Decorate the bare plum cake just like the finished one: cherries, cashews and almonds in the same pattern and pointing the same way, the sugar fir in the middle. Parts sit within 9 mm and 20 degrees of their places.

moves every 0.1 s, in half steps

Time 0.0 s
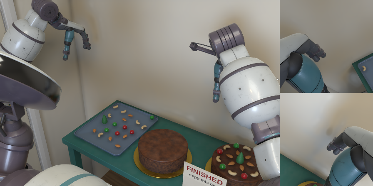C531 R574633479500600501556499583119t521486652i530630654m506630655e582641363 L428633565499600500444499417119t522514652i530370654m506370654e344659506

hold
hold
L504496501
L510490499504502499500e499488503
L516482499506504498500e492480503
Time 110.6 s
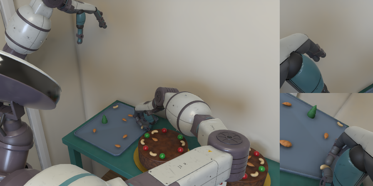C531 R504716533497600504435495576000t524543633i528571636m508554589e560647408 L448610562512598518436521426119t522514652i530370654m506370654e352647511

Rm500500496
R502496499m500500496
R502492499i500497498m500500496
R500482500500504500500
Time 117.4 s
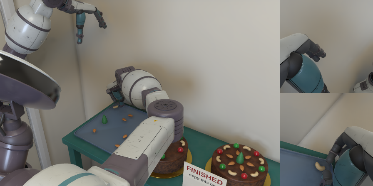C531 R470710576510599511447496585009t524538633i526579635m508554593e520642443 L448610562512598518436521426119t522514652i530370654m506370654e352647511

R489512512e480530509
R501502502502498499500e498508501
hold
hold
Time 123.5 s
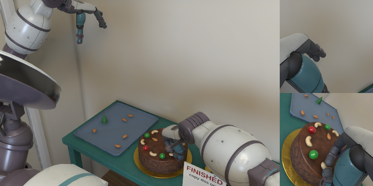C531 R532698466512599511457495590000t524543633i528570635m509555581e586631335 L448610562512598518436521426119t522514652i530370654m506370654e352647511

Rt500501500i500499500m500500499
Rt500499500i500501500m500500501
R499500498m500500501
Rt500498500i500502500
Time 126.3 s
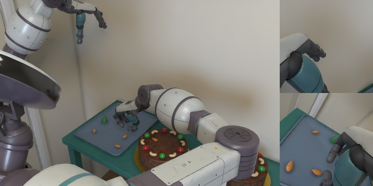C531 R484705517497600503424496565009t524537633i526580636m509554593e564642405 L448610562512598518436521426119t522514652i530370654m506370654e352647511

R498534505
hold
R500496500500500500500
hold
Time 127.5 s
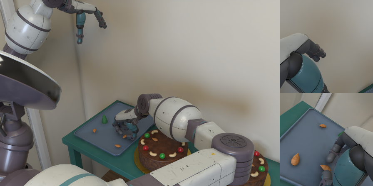C531 R483717517496600503422495563009t524537633i526580636m509554593e563648405 L448610562512598518436521426119t522514652i530370654m506370654e352647511

R500502500
Rt500503500i500498500
Rt501506500i501495500
Ri501495500
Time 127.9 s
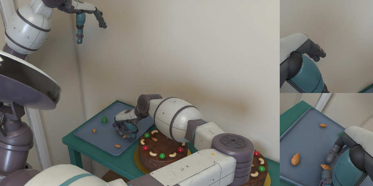C531 R483717517496600503422495563004t524541633i526577636m509554593e562648405 L448610562512598518436521426119t522514652i530370654m506370654e352647511

Rt500504500i501495500
Ri501495500
Rt500497500i500499500
Rt500499498i500498498m500500498
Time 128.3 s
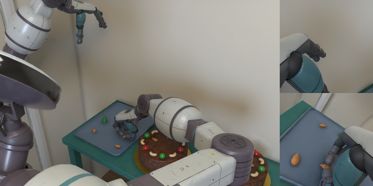C531 R482717517496600503422495563002t524541633i527573636m509554593e562648405 L448610562512598518436521426119t522514652i530370654m506370654e352647511

Rt501501498i500498498m500499496
Rt500504498i500496498
Rm500500496
Rt500502500i500498500m500500496
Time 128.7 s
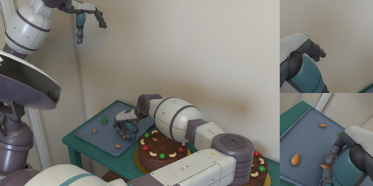C531 R482717517496600503422495563001t524542632i527572635m509554588e562648405 L448610562512598518436521426119t522514652i530370654m506370654e352647511

R500496500m500500496
R500490500m500500497
R500482500500502500500m500501499
R501472497500504500500e505480496
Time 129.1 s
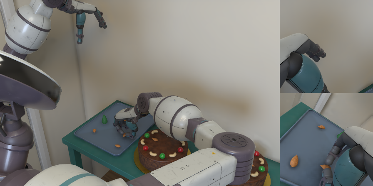C531 R483714517496600503423495563001t524542633i527572635m509554585e563647405 L448610562512598518436521426119t522514652i530370654m506370654e352647511

R508452491500512500500e514460487
R517434482500520500500e524448473
R532428464500524500500e536444452
R546432448500528500500e543444435
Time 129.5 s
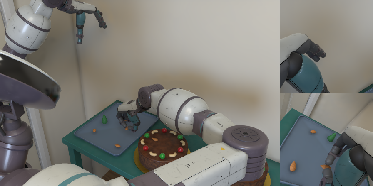C531 R487700512497600504433495574001t524542633i527572635m509555585e568637399 L448610562512598518436521426119t522514652i530370654m506370654e352647511

R556444436500530500500i500497499e545452421
R563456430499528503500t500503499e544462411
R566468427498528501500m500500499e543472403
R568478426498530501500t501504499i501496498m500500498e537480403
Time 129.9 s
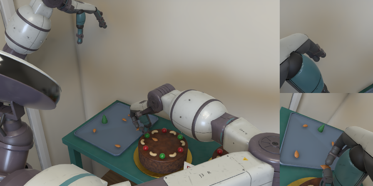C531 R501692496497600505451495587001t524542633i527572636m509555584e578628380 L448610562512598518436521426119t522514652i530370654m506370654e352647511

R567492424498530501500m500500497e531488400
R566498427500528500500e526494402
R551518440499524498500m500500498e518506424
R537526460497518499500
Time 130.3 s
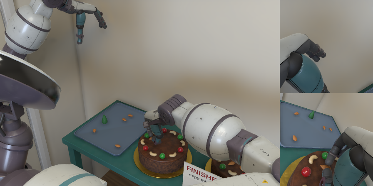C531 R514693482498600505470494595001t524542633i527572635m509555581e583627360 L448610561512598518436521426119t522514652i530370654m506370654e352647511

R519520481
R505508496500502500500t500504499i500497499
Rt500503499i500498499m500500501
Rm500500502
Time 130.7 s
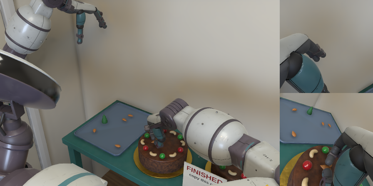C531 R515695481498600505472494596001t524542634i527572636m509555581e584629356 L448610562512598518436521426119t522514652i530370654m506370654e352647511

Rm500500503
Rm500500503
R499508498500502500500
R499520496498504501500
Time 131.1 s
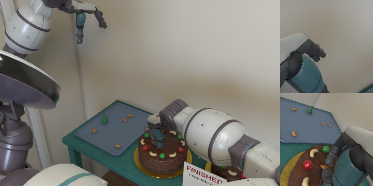C531 R515696480499600505473495596001t524542634i527572636m509555585e584629356 L448610562512598518436521426119t522514652i530370654m506370654e352647511

R501526496498504501500
R501520497
R500510500t500501499i500499499
Rt501500500i500499500
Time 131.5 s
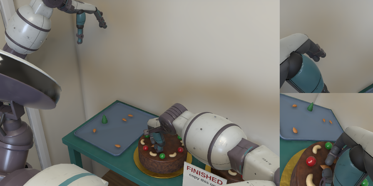C531 R515699480498600505474495596001t524542633i527572635m509555585e584631356 L448610562512598518436521426119t522514652i530370654m506370654e352647511

Rt500499500i500501500
R500500500
Rt500498500i500502500
Rt500496500i499505500m500500504
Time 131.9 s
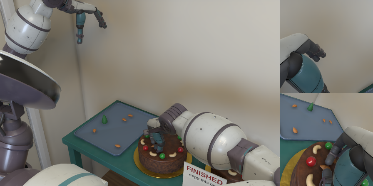C531 R515699480498600505474495596003t524541634i527573636m509555585e584631357 L448610562512598518436521426119t522514652i530370654m506370654e352647511

Rt500497500m500499506
Rt500499500m500500506
Rm500500504
hold
R498492501m500500502
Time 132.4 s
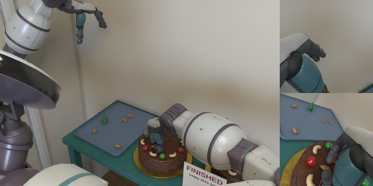C531 R515699480498600505474495596007t524539633i526578636m509554592e584631356 L448610562512598518436521426119t522514652i530370654m506370654e352647511

R495478504500498500500
R480474515500488500500t500498500i500502500e497478522
R456480532501476497500
R437490545499468498500
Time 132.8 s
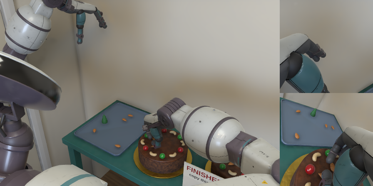C531 R510695483499600505466495594009t524538633i526579636m509554593e583628362 L448610561512598518436521426119t522514652i530370654m506370654e352647511

R431496551500464500500
R431502551501464502500e473504583
R430504549501466502500e470506584
R432504549500466500500e467512583
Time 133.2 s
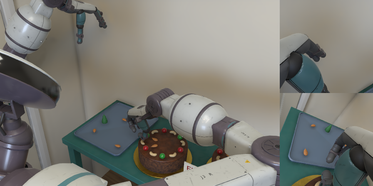C531 R495694494497600504442495581010t524537634i526580636m509554593e578628380 L448610562512598518436521426119t522514652i530370654m506370654e352646511

R431510547500464500500e465520582
R431506551501464502500e460522581
R431510551501466502500e455528583
R432510549502466499500e451532580
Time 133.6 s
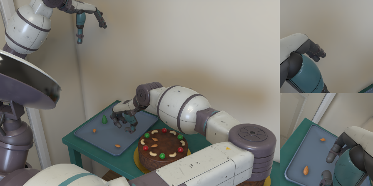C531 R480696505496600503423495563010t524537634i526580636m509554593e569633398 L448610562512598518436521426119t522514652i530370654m506370654e352647511

R431512547502466499500e448532577
R432512549500464500500e442530577
R432514549500464500500e435530577
R432520549500466500500e430532575
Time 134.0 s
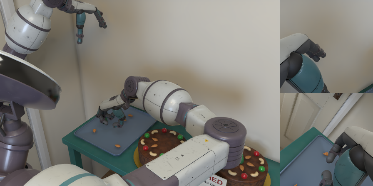C531 R465699515496600502409495540010t524537634i526580636m509554593e556640415 L448610562512598518436521426119t522514652i530370654m506370654e352647511

R434522548500466500500e424530575
R433526546500466500500e419530572
R435530545502466499500e415530567
R446536540502468499500e418530558
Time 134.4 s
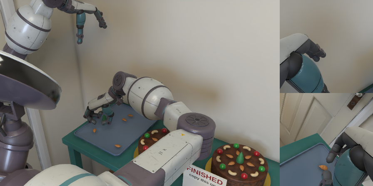C531 R453704524495600500402495518010t524537634i526580636m509554593e538647431 L448610562512598518436521426119t522514652i530370654m506370654e352647511

R459542529502470499500e429528545
R476536517502480499500
R492518507500492500500
hold
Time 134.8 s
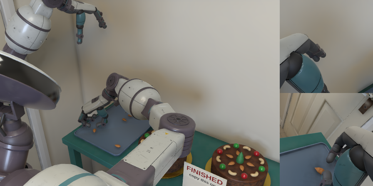C531 R445712530495600500400495500010t524537634i526580636m509554593e527652437 L448610562512598518436521426119t522514652i530370654m506370654e352647511

hold
hold
R499516496
R499530492
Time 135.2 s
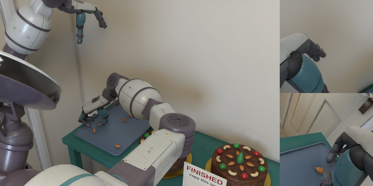C531 R445713529495600500400495500010t524537634i526580636m509554593e528652437 L448610562512598518436521426119t522514652i530370654m506370654e352647511

R499528492
R501516497
hold
R500502500
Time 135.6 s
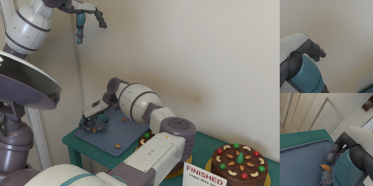C531 R445717529495600500400495500010t524537634i526580636m509554593e528655436 L448610562512598518436521426119t522514652i530370654m506370654e352647511

Rt500503500i500498500
Rt500506500i501494500
hold
Ri501494500
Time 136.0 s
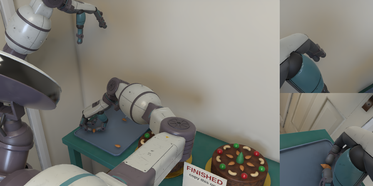C531 R445717529495600500400495500002t524542634i527574636m509554593e528655436 L448610562512598518436521426119t522514652i530370654m506370654e352647511

Rt500502500i500494500
Rt500498499i500499499
Rt500500498i500498498m500500498
Rt500502498m500499496
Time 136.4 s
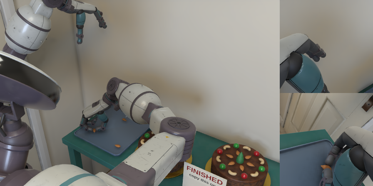C531 R445717529495600500400495500002t524541633i527572635m509554592e528655436 L448610562512598518436521426119t522514652i530370654m506370654e352647511

Ri500497499
Rt500502500m500500496
Rm500500496
R500496500
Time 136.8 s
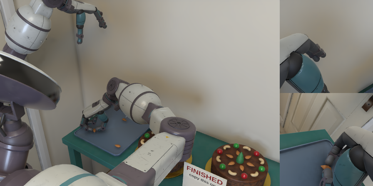C531 R445717529495600500400495500001t524541633i527572635m509554588e528655436 L448610562512598518436521426119t522514652i530370654m506370654e352647511

R500490500m500500498
R503482497
R510476492e515480495
R531468479500502500500
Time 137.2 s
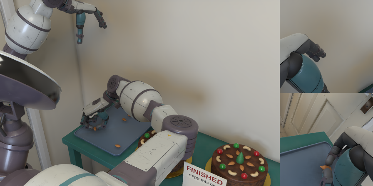C531 R447712527495600500400495500001t524541633i527571635m509554586e530653436 L448610562512598518436521426119t522514652i530370654m506370654e352647511

R553464463500506500500
R572462450500508500500e577480446
R581462445500508500500e579480439
R582464444498506501500e577480434
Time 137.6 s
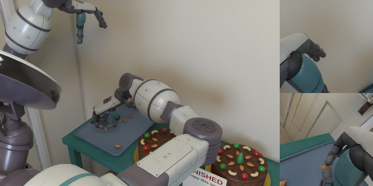C531 R462704517496600501400496506001t524541633i527571635m509554586e545648425 L448610562512598518436521426119t522514652i530370654m506370654e352647511

R584468442498506501500t500503499m500501499e573482430
R584468442498508501500m500501498e571480425
R584470442498508501500t501504499i501496499m500501497e563486425
R586472441498506501500m500500497e560484422
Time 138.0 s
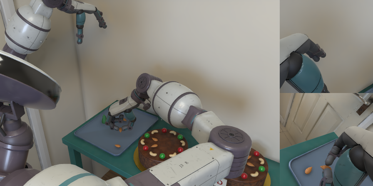C531 R480698504496600501401495511001t524542633i527571636m509555583e560644409 L448610562512598518436521426119t522514652i530370654m506370654e352647511

R586474441498506501500i501496498e556486422
R586476441498508501500m500500498e552486419
R586478441498508501500e546488419
R586480441498508501500e542490418
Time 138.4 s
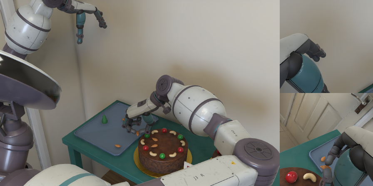C531 R499692491495600502402495517001t525542633i527571636m509555581e572641391 L448610562512598518436521426119t522514652i530370654m506370654e352647511

R587484440498506501500e537492417
R587492440498506501500e534496414
R584498442498508501500e529496418
R567516454497506499500
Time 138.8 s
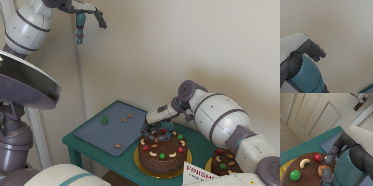C531 R517691478495600502403495523001t525542633i527571636m509555581e580640372 L448610562512598518436521426119t522514652i530370654m506370654e352647511

R547526469497504499500
R523522486
Rt500502499i500497499m500500501
Rm500500503
